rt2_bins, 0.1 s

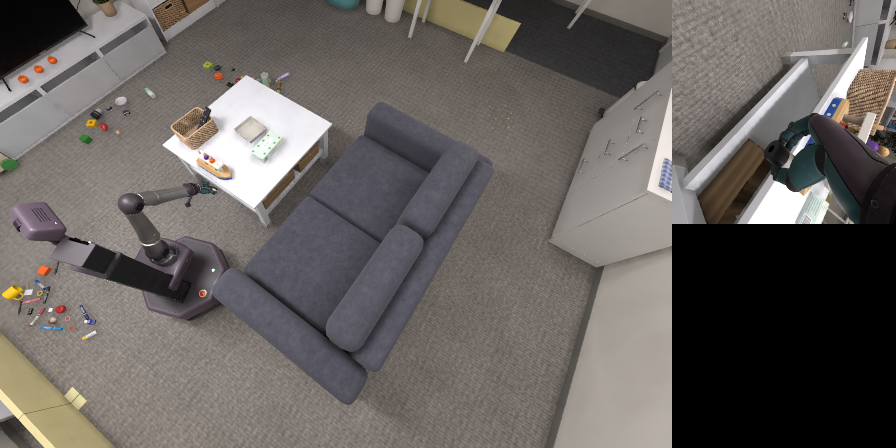R 539 -65 464, 41 -58 -70, 47 79 -39, 26, tips 15 26 124, 24 66 125, 6 67 125, -10 43 56, -22 41 51. Base. Camera -170 -1025 2080, 39 7 -92, 25 -97 3

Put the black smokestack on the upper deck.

0 136 137 140 120 116 132 225 128 128 128 128 128 128 128 128 128 128 128 128 128 128 128 128 128 128
